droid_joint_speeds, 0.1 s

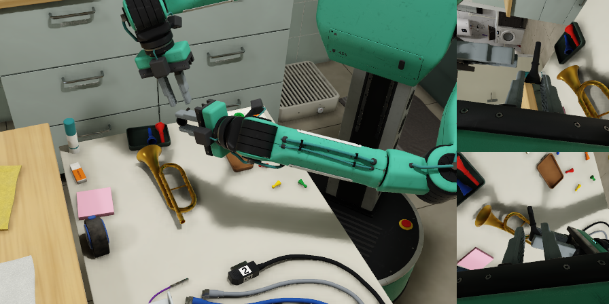R joints 55 59 -36 110 97 -101 26, 529 -310 193, 1 38 -93, -34 87 35, 24. L joints 67 2 -73 77 111 -42 38, 557 -282 162, -18 -93 -33, 8 32 -94, 24. Torso joints 595. Camera 1347 242 963, -65 -34 -68, -49 87 4

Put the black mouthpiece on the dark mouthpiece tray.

[-0.13, -0.03, -0.05, 0.05, -0.12, 0.13, 0.00, 0.78, 0.00, 0.00, 0.00, 0.00, 0.00, 0.00, 0.00, 0.99, 0.000]
